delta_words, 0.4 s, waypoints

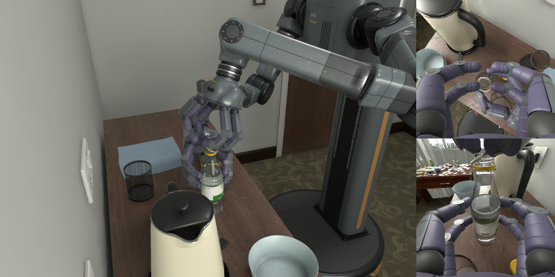R -8 523 723, 19 30 -93, -98 0 -20, 51, tips 22 -35 175, 22 35 176, -22 36 176, -22 -37 176. L -23 418 701, -34 87 -37, -73 0 68, 17, tips 22 19 155, 22 -17 155, -22 -20 155, -22 20 155. Camera 640, -2 49 87, 100 3 0

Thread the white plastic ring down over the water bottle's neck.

R right 0 tipaway 0 close 15t500507499i500490498m500489498r500511498 L down 7 near 1 tipaway 0 open 3t500501501i500498501m500500501r500500502
